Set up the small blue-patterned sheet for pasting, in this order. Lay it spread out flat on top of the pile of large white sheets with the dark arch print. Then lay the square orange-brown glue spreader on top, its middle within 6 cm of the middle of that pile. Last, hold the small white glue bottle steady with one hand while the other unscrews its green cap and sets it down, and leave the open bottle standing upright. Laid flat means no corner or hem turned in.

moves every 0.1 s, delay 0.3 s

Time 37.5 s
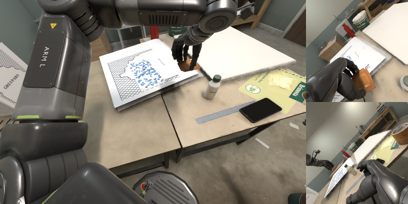C551 R605580278407511536536500593088t515495625i521599626m504598626r487599621l472598605e610584167 L525564354499600502524502403053t515491624i521424626m504421625r488429622l472426609e454511328

L466510537500514500500
L466509538500514499500
R498499501 L466509538500513499500
R495500508500502500500e497509505 L466509538501513500500e471516496
R492502517500504500500e495517511 L467509537501514500500e476514496
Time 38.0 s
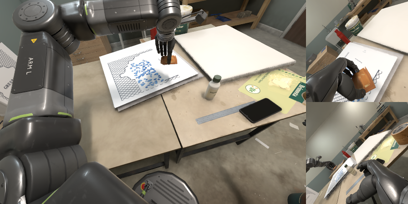C551 R605581278407511536536500593088t515495625i521599626m504598626r487599621l472598605e610585167 L508570374499600501498501400053t515491624i521424626m504421625r488429622l472426609e432518329

R488505527500507500500e493523517 L466510538500514500500e480514496
R484506535500509500500e494521520 L466510539500514500500e484515498
R483507539500510500500e498514522 L467510538501513499500e489514499
R482507540500510500500e502507522 L466512537501513500500
R482508540500510499500 L468517534500512500500
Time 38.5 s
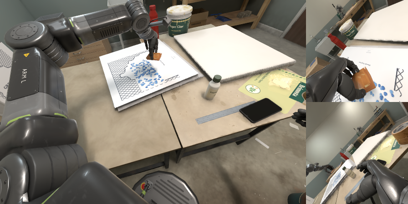C551 R601582287410511543543501590088t515495625i521599626m504598626r487599621l472598605e609591171 L491575395500600501473501404053t515491624i521424626m504421625r488429622l472426609e418527328

R482508541500511499500 L471522533500511500500
R481510541500510500500 L475530528501509500500
R479512539500509500500 L481534522501507500500
R475514536500507500500e501503532 L486533515501504500500
R474515532500505500500e484522532 L491528509501502500500
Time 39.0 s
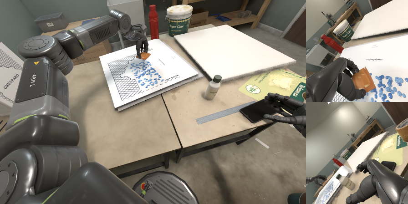C551 R593587310419511558558500581088t515495625i521599626m504598626r487599621l472599605e610595183 L475585414500600500453500412053t515491624i521424626m504421625r488429622l472426609e416535329

R474517528 L495520504
R476518524499502499500 L498514502
R480514518500502499500 L499510501
R486511512 L499508500
R493505506 L499503499
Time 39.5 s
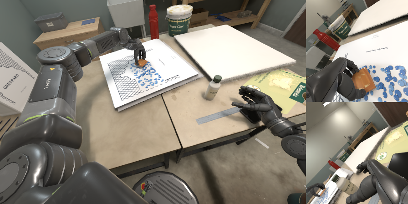C551 R579595328424511565565500576088t515495625i521599626m504598626r487599621l472598605e606602200 L469600420501600501448501415053t515491624i521424626m504421625r488429622l472426609e419544331

R498501501500500500500
hold
hold
hold
L500499499
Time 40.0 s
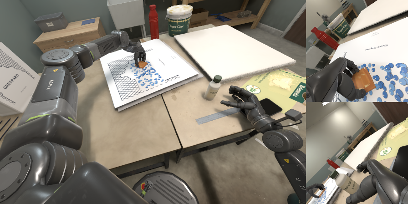C551 R574599333425511566566500575088t515495625i521599626m504598626r487599621l472598605e598608206 L468604421500600501448501415053t515491624i521424626m504421625r488429622l472426609e420546331

R501498499 L501499498
R502499498 L502498498
hold
hold
hold
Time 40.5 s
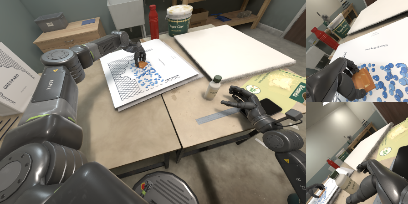C551 R575599333425511566566500575088t515495625i521599626m504598626r487599621l472598605e599608206 L469604421501600501448501414053t515491624i521424626m504421625r488429622l472426609e420546331

R492498504 Lt501481498i500510498m500505499r500497500l500498501
R484499509 Lt501493500i500498500m500496500r500489501l500491501
R477499514 Lt500506500i500485500m500487500r500482501l500483499
R475499516 Lt500512500i500481500m500484500r500482500l501483497
R474499518 L500495499t500516500i500483500r500486499
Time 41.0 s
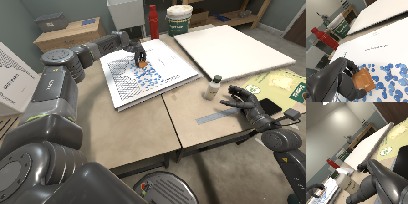C551 R573599334425511566566500575088t515495625i521599626m504598626r487599621l472598605e598609207 L469604421500600501448501414053t515491624i521424626m504421625r488427622l472425610e420546331

R475500520 L501491498t500512499i500492499r500492499
R476499520 L501486498t500505499i500498499l500498499
R478499518 L500483498t500499500
R482498514 L500478499t500497500e501490499
R487498510 L500475499e502489500
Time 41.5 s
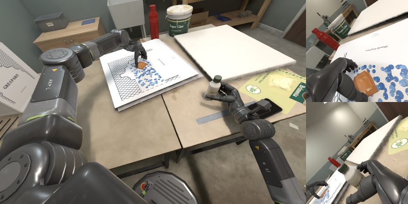C551 R560599344425511565566500575088t515495625i521599626m504598626r487599621l472598605e585615217 L469602421500600501448501414086t515505624i521404625m504404625r488404622l473406607e420545331

R494498505 L501474498e502490500
L501474498e503491501
L501475498
L500478499
R500499499 L500487499
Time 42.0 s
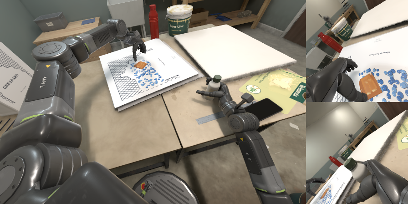C551 R552599350425511566566500575088t515495625i521599626m504598626r487599621l472599605e577617225 L469591421501600501448501414083t515502624i521404625m504404625r488404622l473405606e420540330

L500495498
hold
hold
hold
hold
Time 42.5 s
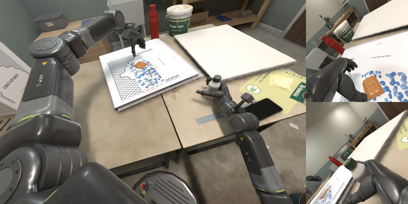C551 R552599350425511566566500575088t515495625i521599626m504598626r487599621l472599605e577617225 L469583421500600501448501414083t515502624i521404625m504404625r488404622l473405606e420537330

hold
L501498498
hold
hold
hold
